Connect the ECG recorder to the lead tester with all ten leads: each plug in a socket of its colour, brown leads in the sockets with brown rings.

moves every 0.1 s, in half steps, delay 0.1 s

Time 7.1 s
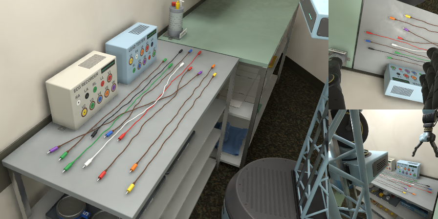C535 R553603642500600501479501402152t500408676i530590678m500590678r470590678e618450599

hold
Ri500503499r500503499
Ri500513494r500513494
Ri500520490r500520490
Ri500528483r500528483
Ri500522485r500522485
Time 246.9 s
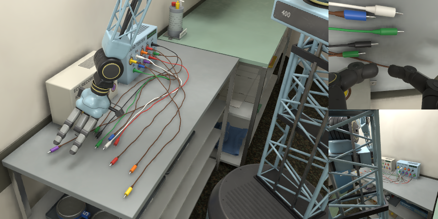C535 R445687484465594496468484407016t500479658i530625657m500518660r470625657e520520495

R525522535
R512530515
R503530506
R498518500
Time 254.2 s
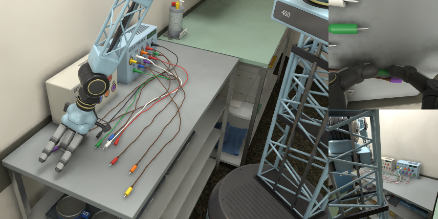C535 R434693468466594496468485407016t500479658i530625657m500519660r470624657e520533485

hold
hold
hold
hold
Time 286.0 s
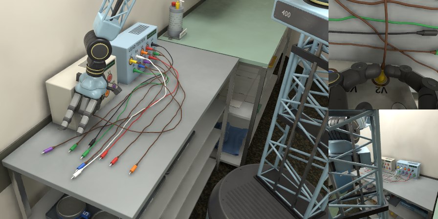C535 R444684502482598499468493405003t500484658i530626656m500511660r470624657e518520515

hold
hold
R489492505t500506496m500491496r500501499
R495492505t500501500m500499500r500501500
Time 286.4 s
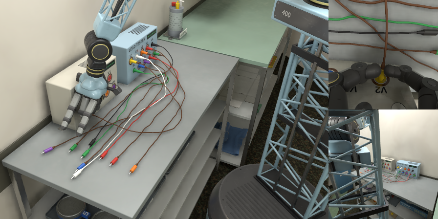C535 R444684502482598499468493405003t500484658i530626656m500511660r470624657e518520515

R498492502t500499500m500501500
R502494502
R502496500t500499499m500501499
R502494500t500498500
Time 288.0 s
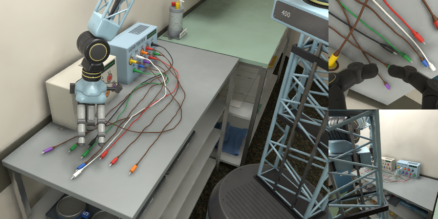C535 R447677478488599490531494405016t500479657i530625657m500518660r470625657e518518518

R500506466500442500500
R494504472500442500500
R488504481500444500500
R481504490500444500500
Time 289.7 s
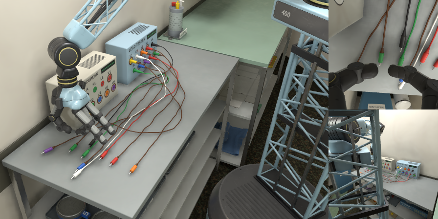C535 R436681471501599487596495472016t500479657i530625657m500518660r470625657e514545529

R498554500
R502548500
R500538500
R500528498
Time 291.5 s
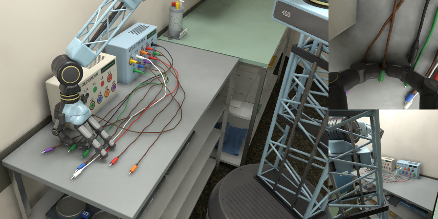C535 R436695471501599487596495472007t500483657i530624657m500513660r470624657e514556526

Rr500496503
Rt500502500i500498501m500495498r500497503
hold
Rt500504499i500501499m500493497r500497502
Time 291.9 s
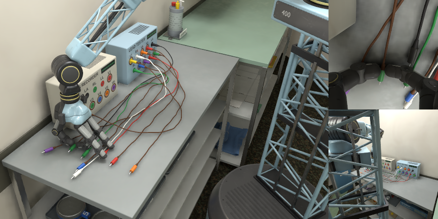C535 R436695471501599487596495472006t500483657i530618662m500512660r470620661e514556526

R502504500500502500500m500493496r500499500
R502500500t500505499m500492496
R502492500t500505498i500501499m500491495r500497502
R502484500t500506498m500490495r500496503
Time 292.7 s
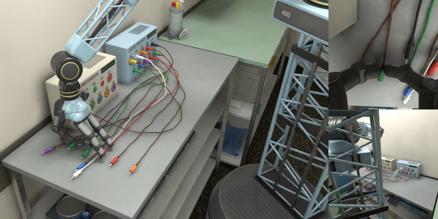C535 R436692471501599487595495471004t500484657i530617664m500511659r470614665e514553527

Rt500509496i500497502r500493505
Rt500509495i500499500m500486492r500494504
Rm500485492r500493504
hold
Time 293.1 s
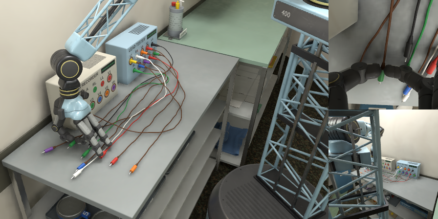C535 R436691471501599487595495471003t500485658i530609670m500511659r470606671e514552527

Rt500510494i500503498m500484490
Rt500511494m500483490r500495502
hold
Ri500502498r500496502
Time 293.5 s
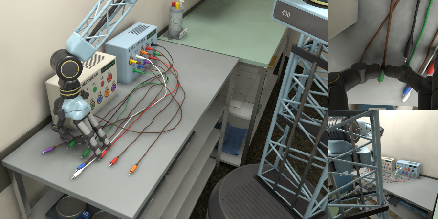C535 R436691471501599487595495471003t500485658i530606671m500511660r470599674e514552527

hold
hold
Ri500509494r500514492
Ri500509494r500522487
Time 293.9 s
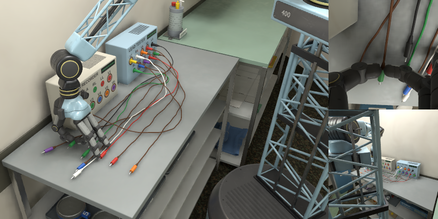C535 R436691471501599487595495471003t500485658i530603674m500511660r470596676e514552527

Ri500509494r500521486
Ri500508494r500518487
Ri500508494r500511491
Ri500508494r500507494
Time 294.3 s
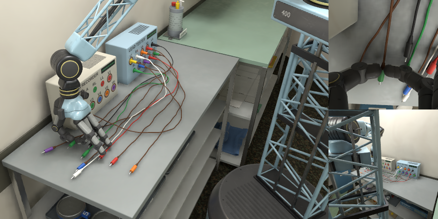C535 R436691471501599487595495471003t500485658i530610669m500511660r470623659e514552527

Ri500508494
Ri500508493
hold
hold
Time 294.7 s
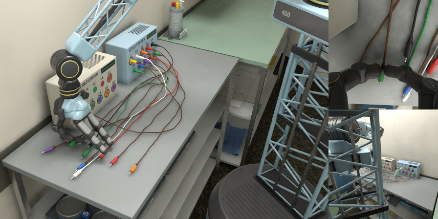C535 R436691471501599487595495471003t500485658i530616664m500511660r470624657e514552527

R508482497500508500500
R517464494500516500500
R530452494500528500500
R540454497500538498500
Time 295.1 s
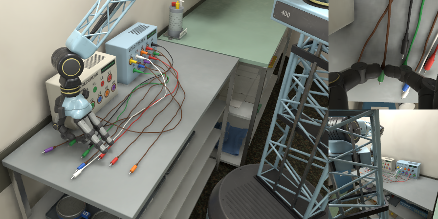C535 R438688470500599486594495466003t500485658i530615665m500511660r470624657e514547528

R545456502500550498500
R548460510500556498500
R550464526500558498500
R545470539499558496500
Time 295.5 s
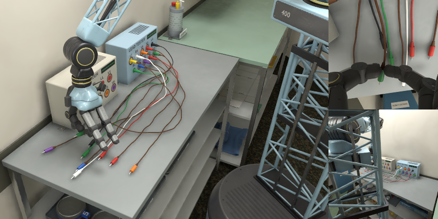C535 R448678471495599487574494433003t500485658i530615666m500511660r470624657e517525526

R539478555499558496500
R535486566498558496500
R528494577498558498500
R523502586498558498500
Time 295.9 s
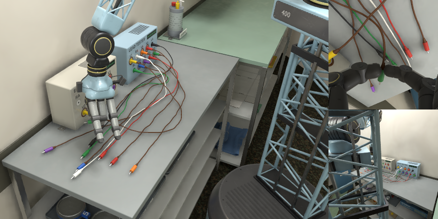C535 R455674483491599488540492409003t500485658i530615666m500511660r470624657e521512527

R519510586500558498500
R516518581500558498500
R512522565500556498500
R511526551498552500500
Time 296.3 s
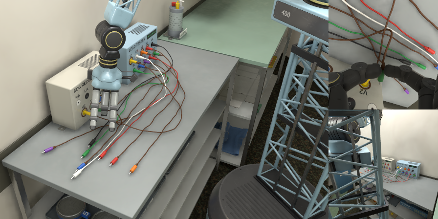C535 R459676498488599490505491401003t500485658i530615666m500511660r470624657e522509528

R507528535500544500500
R503528526500534500500
R496526515500522500500
R493524511500514500500
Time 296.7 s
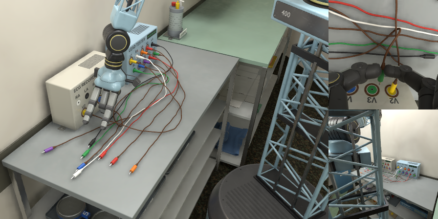C535 R460681506485599493473489404003t500485658i530615666m500511660r470624657e521511526

R493514505
hold
R500498498
hold
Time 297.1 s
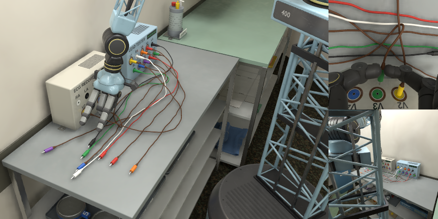C535 R459684508485599494467489406003t500485658i530615666m500511660r470624657e520514525

R500500500
R494500503500500498500
R481498510499498494500
R472496518497496492500
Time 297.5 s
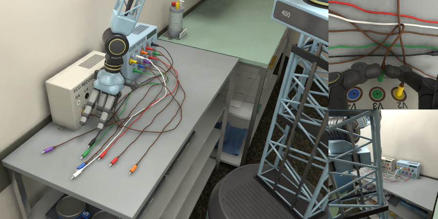C535 R458684508486599494467490406003t500485658i530615666m500511660r470624657e520515526

R472498520
R479500513
R483500506
R483498506500500502500
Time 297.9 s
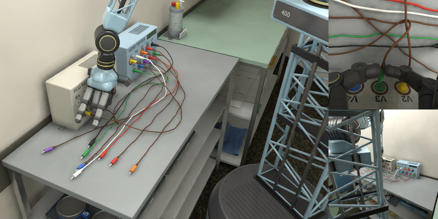C535 R453684511489599493468490406003t500485658i530615666m500511660r470624657e519518532

R481498508502502504500
R485498508503502506500
R489496505501500504500
hold
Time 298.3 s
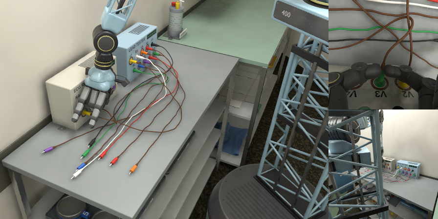C535 R451684512486599494468490406003t500485658i530615666m500511660r470624657e519518530

hold
hold
R489496507500500502500
R483494510501500506500
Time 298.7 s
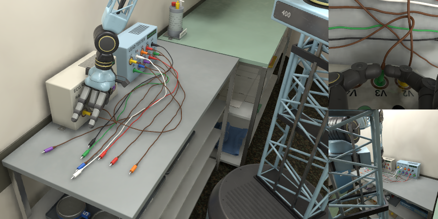C535 R451684512485599494468490406003t500485658i530615666m500511660r470624657e519518530

R479492511501502506500
R477492511501502504500
hold
hold
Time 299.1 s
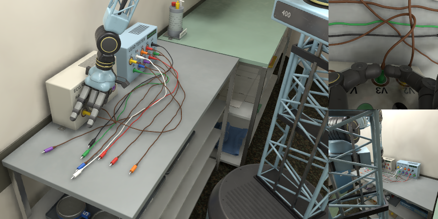C535 R449684513481598496468490406003t500485658i530615666m500511660r470624657e519517526

hold
R491492505t500506497i500504497m500491495r500502498
R497492504t500499500i500501500m500499500r500501500
R498494502m500501500r500501500
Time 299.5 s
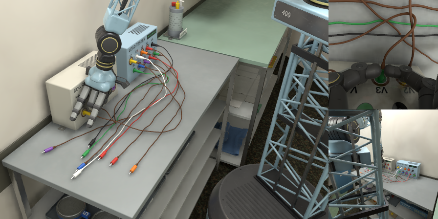C535 R449684513480598497468490406003t500484658i530615665m500511660r470624657e519516526

R502494502i500499501
Rt500499500
R502494500t500498500m500501500r500499501
R506488499t500495500m500505500
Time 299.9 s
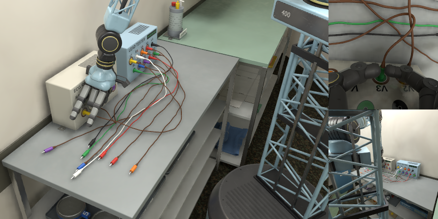C535 R449683513480598496468490406006t500483658i530615665m500512660r470625657e519515526

R509478495500498498500i500505496m500507500
R510472483500492498500i500507494m500505500
R508472469500482498500t500499499i500507494r500500499
R506480451500470498500i500505495
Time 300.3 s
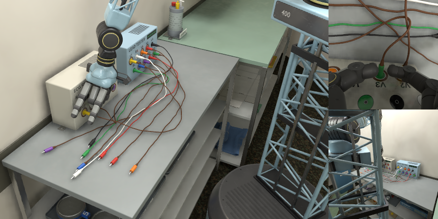C535 R451678511481598495471490405016t500479658i530619662m500518660r470624658e521511526

R500490437500460498500r500501499
R494496420500450500500i500505496r500505496
R490500408502444500500i500503497r500505496
R489504399502440498500
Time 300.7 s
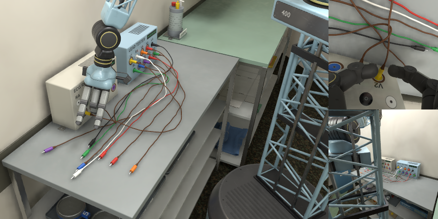C535 R451676499484598491496491401016t500479657i530619662m500518660r470622660e521512527

R489504395502440498500i500505496
R488506393502442498500i500505496
R490506386502442500500
R493508380502440500500i500504496
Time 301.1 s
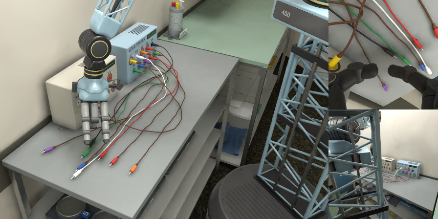C535 R449677478490599488538493408016t500479657i530621661m500518660r470624658e518519523

R493508380500440500500
R490508388500444500500
R489508399502448502500
R491508414502456502500
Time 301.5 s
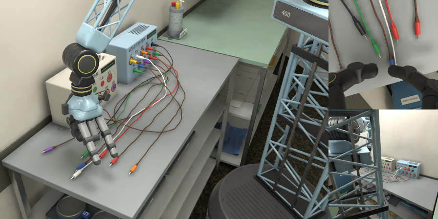C535 R447679454496599486572493431016t500479657i530624657m500518660r470624658e515531515

R493508432500466502500
R494508456500476502500
R496510472500484500500
R496506486500492500500
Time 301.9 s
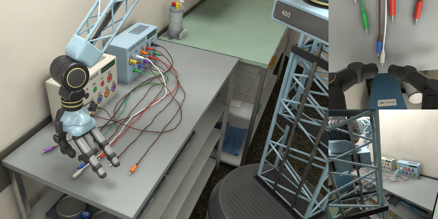C535 R445681440499599487588495452016t500479657i530625657m500518660r470624658e515540507

hold
hold
hold
R497518494498496500500
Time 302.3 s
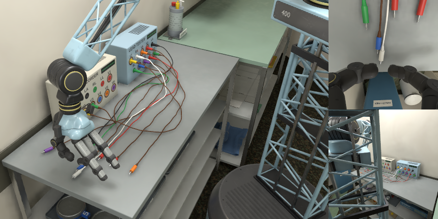C535 R445681438500599487589495455016t500479657i530625657m500518660r470623658e515542506

R495536491498494500500
R495550491500492500500
R493550491500492502500
R495544493
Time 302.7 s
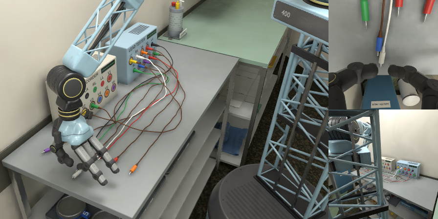C535 R444687437500599487591494459016t500479657i530625657m500518660r470623658e514549504

R497536494498498502500
R500524498
R500516500
R500508500500500500500
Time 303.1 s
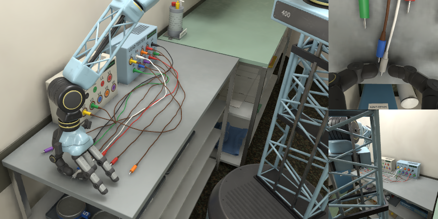C535 R443695435500599486592495461016t500479657i530625657m500518660r470623658e515556502

Rt500500501
Rt500499502
hold
Rt500500502m500499500
Rt500503501m500495500
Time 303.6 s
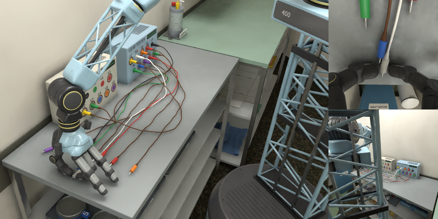C535 R443695435499599486592495461015t500480656i530625657m500518660r470623658e515557502

hold
Rt500503501m500495500
Rt500503501m500496500
Rt500499501i500499501m500499499r500501499
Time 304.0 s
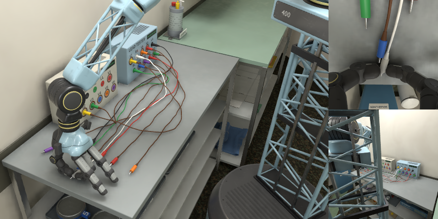C535 R443695435499599486592495461007t500483657i530625657m500514660r470623658e515557502

Rt500500499i500495504m500496498r500499501
Ri500493506r500496503
Rt500501500i500493506m500495498r500496504
Ri500494505m500496499r500496503
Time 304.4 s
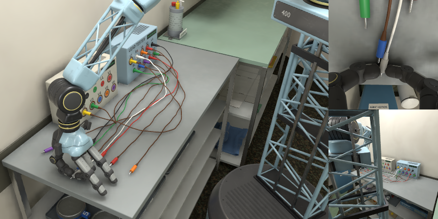C535 R443695435499599486592495461007t500483656i530620661m500513659r470620661e515557502

Ri500493505r500495504
Rr500495504
Rt500502500i500494504r500495504
hold
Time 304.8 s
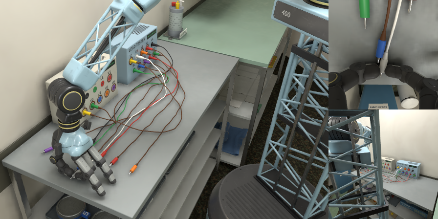C535 R443695435500599486592495461006t500483656i530615664m500512659r470614665e515557502

R502504502
R502500502r500500499
R502494500
R508488499500496500500t500503500i500496503m500496498r500499500
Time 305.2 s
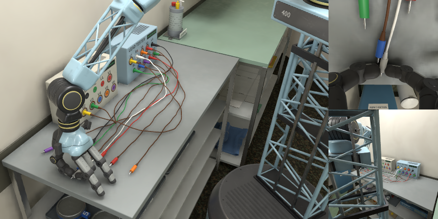C535 R443695435500599486592494461006t500483657i530614665m500512660r470612666e515556502

R516484496500490502500r500498501
R523488491500486502500
R531494488500484500500m500496498
R533498488500482500500r500499501
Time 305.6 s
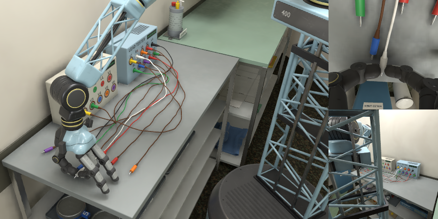C535 R447693434500599486595495468005t500484657i530611668m500512660r470611667e514553503

R533500490500482500500t500503499
R529502490500484500500
R523508491500488498500
R513512494
